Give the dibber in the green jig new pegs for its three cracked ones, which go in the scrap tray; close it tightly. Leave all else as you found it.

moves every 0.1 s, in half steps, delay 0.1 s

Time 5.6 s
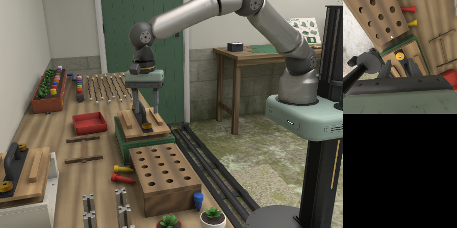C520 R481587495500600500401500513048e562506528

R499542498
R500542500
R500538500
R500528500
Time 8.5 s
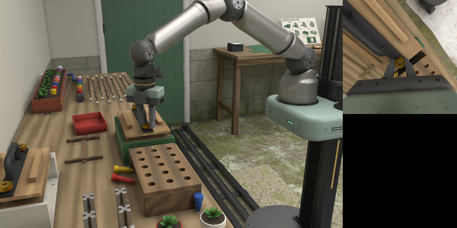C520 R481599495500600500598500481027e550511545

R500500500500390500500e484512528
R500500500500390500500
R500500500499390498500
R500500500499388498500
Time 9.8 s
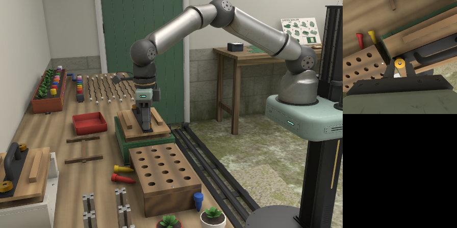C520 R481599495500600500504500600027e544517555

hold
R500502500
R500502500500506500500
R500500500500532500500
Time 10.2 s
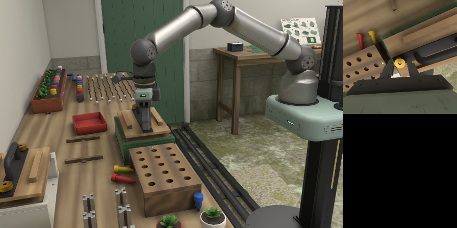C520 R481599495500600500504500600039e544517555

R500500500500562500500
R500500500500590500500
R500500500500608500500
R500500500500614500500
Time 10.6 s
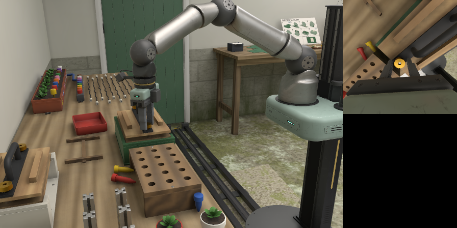C520 R481599495500600500555500583039e547514551

R500500500500616500500
R500500500500618500500
R500500500500616500500e509492482
R500500500500616500500
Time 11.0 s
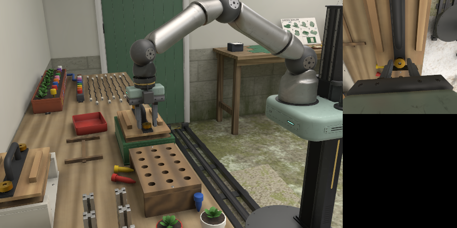C520 R481599495500600500600500509039e549512547

R500500500500616500500
R502500499500616500500
R500500500500618500500
R500500500500618500500
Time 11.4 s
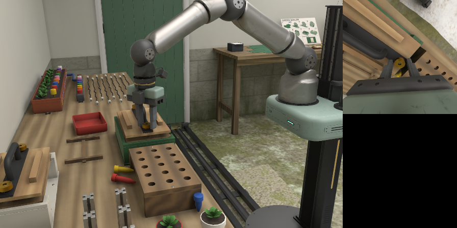C520 R481599495500600500569500428039e552510541

R500500500500616500500
R500500500500616500500
R500500500500616500500
R500500500500616500500
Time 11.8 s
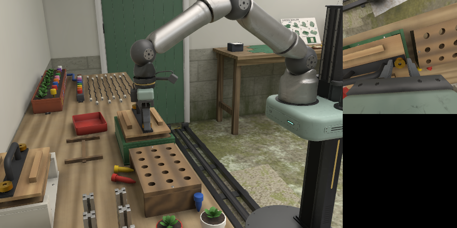C520 R481599495500600500487500401039e556509535

R498500501500616500500
R500500500500616500500
R500500500500616500500
R500500500500616500500
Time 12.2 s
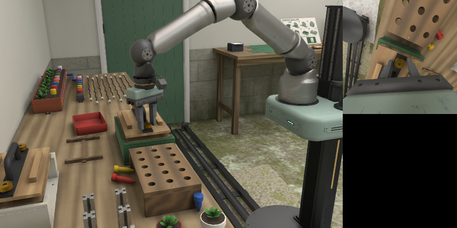C520 R481599495500600500414500448039e558510530

R500500500500616500500
R500500500500618500500
R500500500500614500500
R500500500500598500500
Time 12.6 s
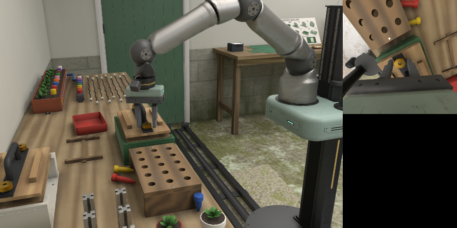C520 R481599495500600500406500535039e561511524

R500500500500576500500
R500500500500542500500
R500500500500514500484
hold
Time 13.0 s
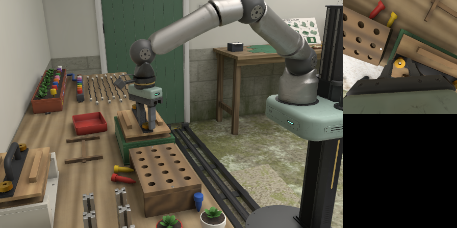C520 R481599495500600500432500573039e562511522

hold
hold
R500500500500494500500
R500500500500468500500
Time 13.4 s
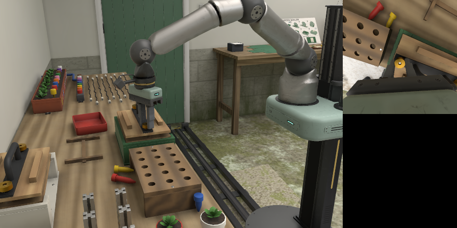C520 R481599495500600500432500573027e562511522

R500500500500438500500
R500500500500410500500e489492524
R500500500500392500500
R500500500500386500500
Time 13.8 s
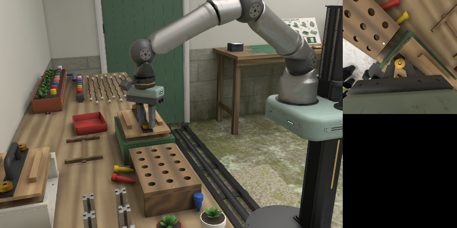C520 R481599495500600500407500537027e561510525

R500500500500382500500
R500500500500382500500
R500500500500384500500
R500500500500384500500
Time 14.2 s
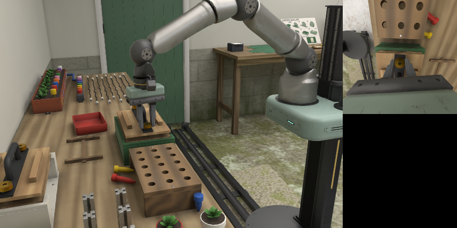C520 R481599495500600500419500442027e557509532

R500500500499384498500
R500500500499384498500
R500500500499384498500
R500500500500382500500
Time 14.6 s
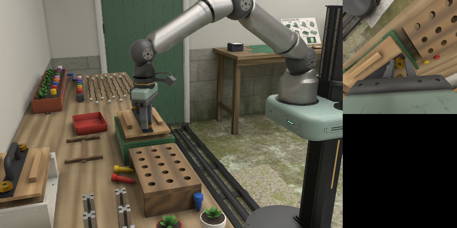C520 R480599495500600500494500400027e554509537

R500500500500382500500
R500500500500384500500
R500500500499384498500
R500500500499384498500
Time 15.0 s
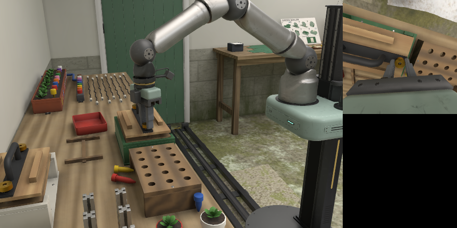C520 R480599495500600500574500433027e551510543

R500500500500384500500e484510531
R500500500500382500500
R500500500499382498500
R500500500499384498500
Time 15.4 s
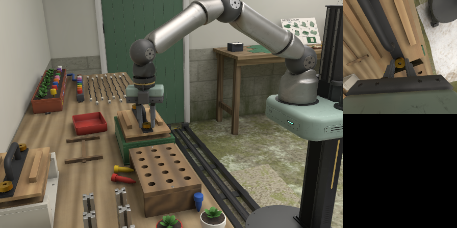C520 R481599495500600500599500517027e548513549

R500500500499384498500
R500500500500384500500
R500500500500386500500
R500500500500402500500
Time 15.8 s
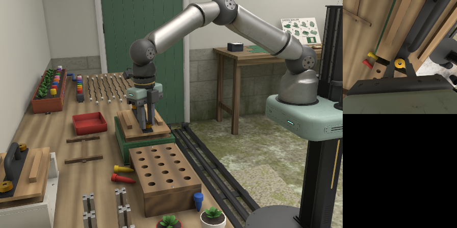C520 R481599495500600501549500587027e545515553

R500500500499424498500
R500500500499456498500
hold
hold
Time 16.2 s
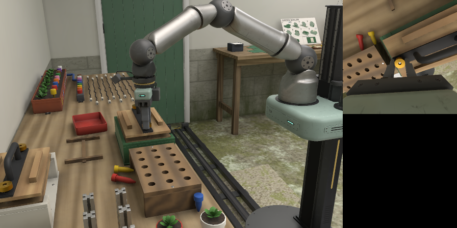C520 R481599495500600500504500600027e544517555

R500500500500500500512
hold
hold
hold
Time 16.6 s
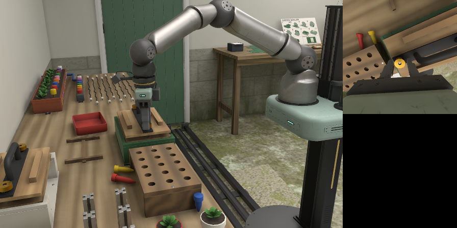C520 R480599495500600500504500600039e544517555

R500500500500506500500
R500500500500532500500
R502500499500562500500
R500500500500590500500
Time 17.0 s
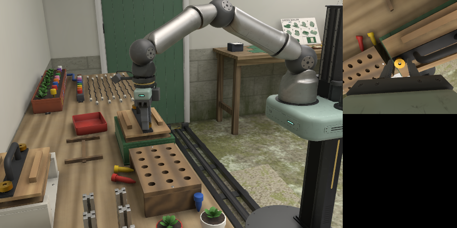C520 R481599495500600500521500598039e545516553

R500500500500608500500
R500500500500614500500
R500500500500616500500
R500498500500616500500e512490483
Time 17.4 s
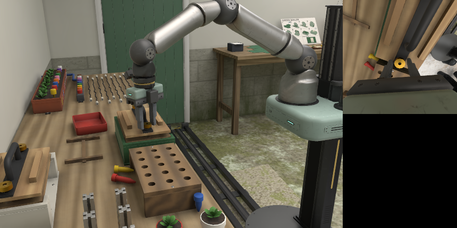C520 R481599495501600500586500552039e548513549

R502500499500616500500
R500502500502618499500
R500498500502616499500
R500498500500616500500
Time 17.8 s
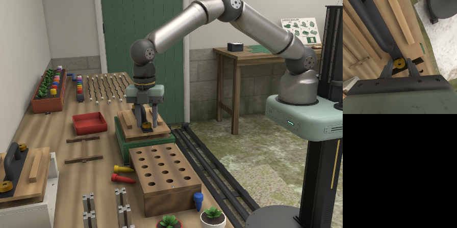C520 R481599495500600500597500476039e550511545

R500500500500618500500
R500502500500618500500
R500500500500616500500
R500498500500616500500
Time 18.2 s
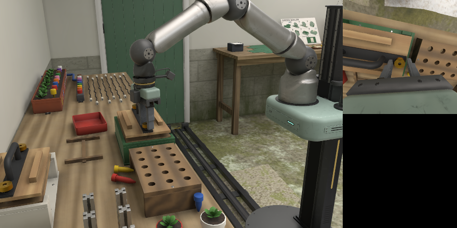C520 R481599495500600499531499405039e554509538

R500500500502616499500
R500500500502616499500
R500500500500616500500
R500500500500618500500
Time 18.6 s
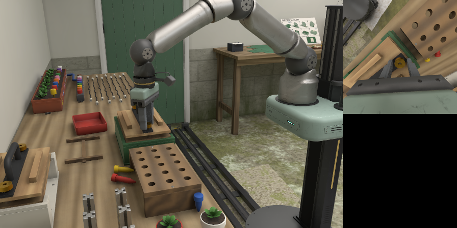C520 R481599495500600500445500416039e557509533

R498500501500618500500e509500480
R500502500500616500500
R500500500500616500500
R500500500500616500500
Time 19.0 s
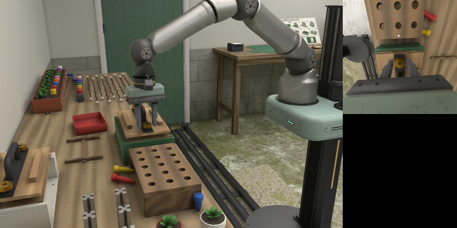C520 R481599495500600499400500491039e559510527

R500500500500614500500
R500500500502598499500
R500500500502576499500
R500500500501544502500
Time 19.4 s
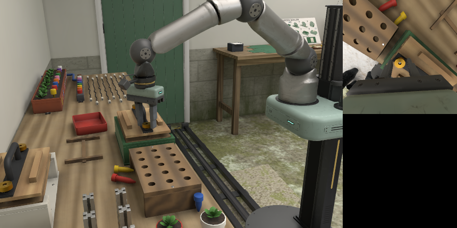C520 R480599495500600500424500564039e561511523

R500500500501514502484
R500500500
hold
hold
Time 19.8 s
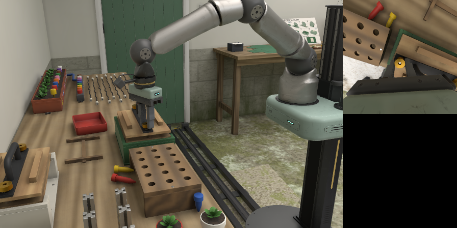C520 R481599495500600500432500574027e562511522

R500500500500494500495
R500500500500468500500
R500500500500438500500
R500500500500410500500
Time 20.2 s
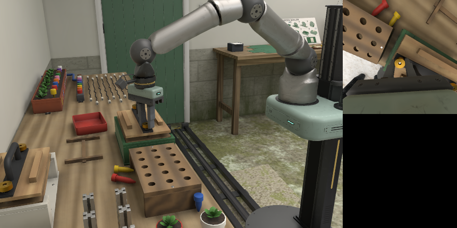C520 R481599495500600500416500555027e561511523

R500500500500392500500
R500500500499386498500
R500500500499384498500
R500500500500382500500
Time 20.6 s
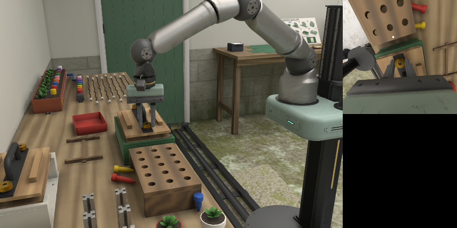C520 R481599495500600500404500473027e559509529

R500500500500382500500
R500500500500384500500
R500500500500384500500
R500500500499384498500
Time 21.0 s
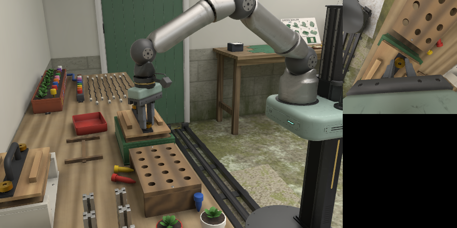C520 R481598495499600500452500413027e557509533

R500500500499384498500
R500500500500384500500e482506532
R500500500500384500500
R500500500500382500500
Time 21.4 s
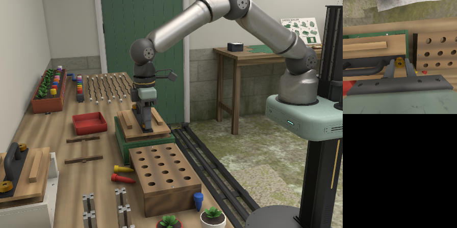C520 R481598495500600500548500412027e553510541

R500500500500384500500
R500500500500384500500
R500500500500384500500
R500500500500384500500
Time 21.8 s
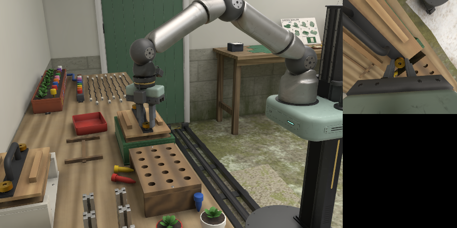C520 R481598495500600500599500483027e550511546

R500500500500384500500
R500500500500382500500
R500500500500382500500
R500500500500384500500
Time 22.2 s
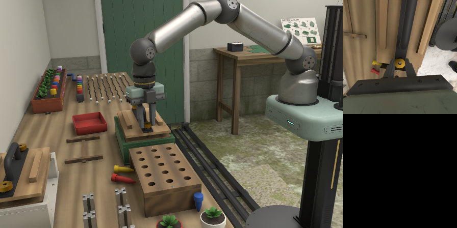C520 R481598495500600500575500566027e547514551

R500500500500386500500
R500500500500400500500
R500500500500424500500
R500500500500458500500
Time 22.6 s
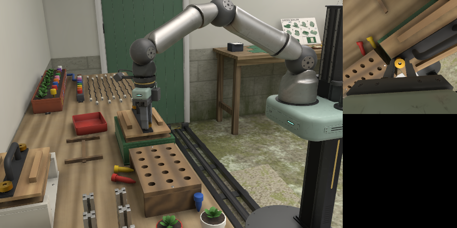C520 R481598495500600500510500599027e545516554

R500500500500486500500
hold
hold
R500500500500500500512
hold
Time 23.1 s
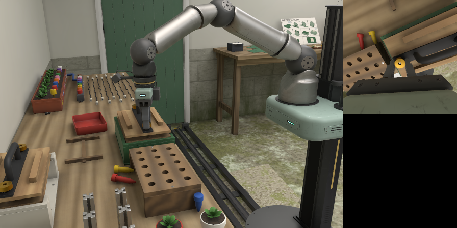C520 R481598495500600500504500600027e545516555

hold
hold
R500500500500518500500
R500500500500548500500
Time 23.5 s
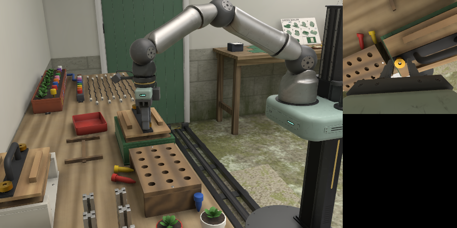C520 R481598495500600500505500600039e545516555

R500500500500576500500
R500500500500600500500e508492488
R500500500500612500500
R500500500500616500500
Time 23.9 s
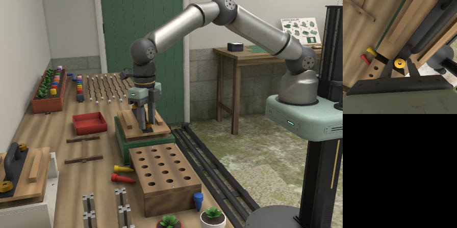C520 R480598495500600500572500569039e547514551

R502500499500618500500
R500500500500618500500
R500500500500616500500
R500500500500616500500
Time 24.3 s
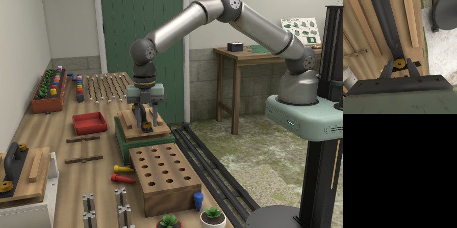C520 R481599495500600500600500498039e549512547

R500500500500616500500
R500500500500616500500
R500500500500616500500
R500500500500616500500
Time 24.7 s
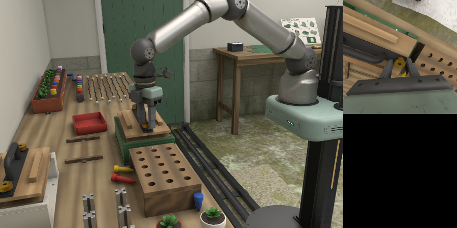C520 R481598495500600500552500414039e553510540

R500500500499616498500
R500500500500616500500
R498500501502616499500
R500500500500616500500
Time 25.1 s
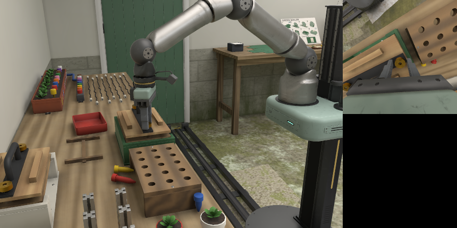C520 R481598495500600500465500406039e556509535

R500500500500616500500e510498481
R502500499500616500500
R500502500500618500500
R500500500500618500500
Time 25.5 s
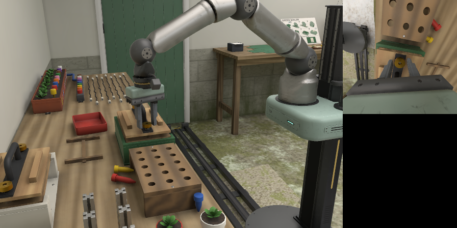C520 R481599495500600500405500469039e559509530

R500498500500616500500
R500500500500616500500
R500500500500606500500
R500500500500588500500
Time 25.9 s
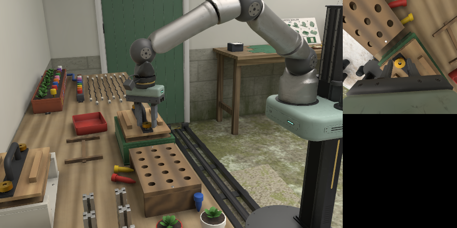C520 R481598495500600500410500544039e561510525

R500500500500560500500
R500500500500528500500
R498500501500506500484
hold
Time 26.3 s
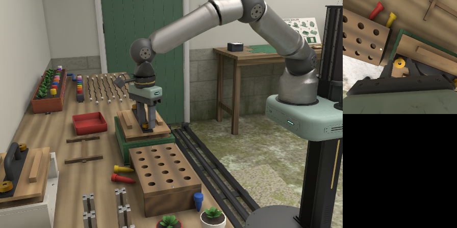C520 R480598495500600500432500574034e562511523

hold
hold
R500500500500482500500
R500500500500452500495
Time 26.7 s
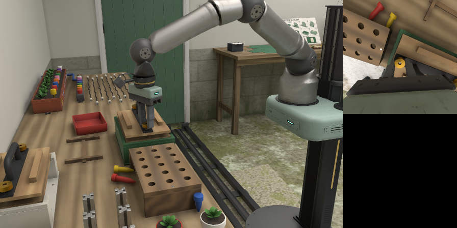C520 R481598495500600500431500572027e562511523

R500500500500424500500
R500500500500400500500
R500500500500388500500
R500500500500384500500
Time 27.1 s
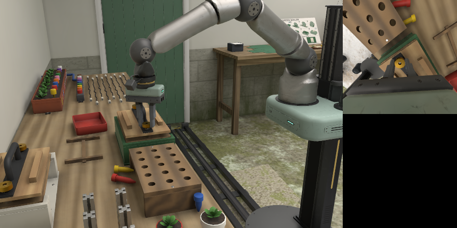C520 R481598495500600500400500506027e560510527

R500500500500382500500
R500500500500384500500
R500500500500384500500
R500500500500382500500
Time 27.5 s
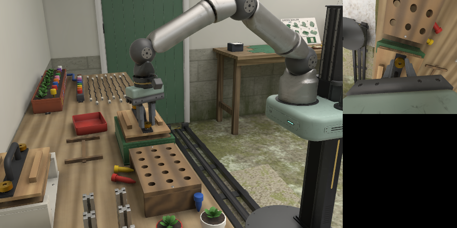C520 R480598495500600500433500426027e557509532

R500500500500382500500
R500500500500384500500
R500500500499384498500
R500500500499384498500e482504532
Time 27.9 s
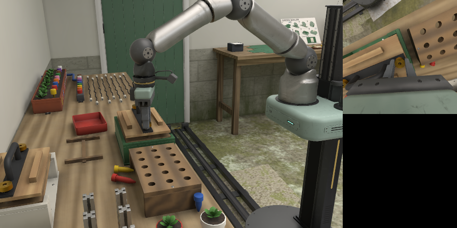C520 R480598495500600500517500401027e554509538

R500500500498384501500
R500500500498384501500
R500500500500384500500
R500500500500384500500
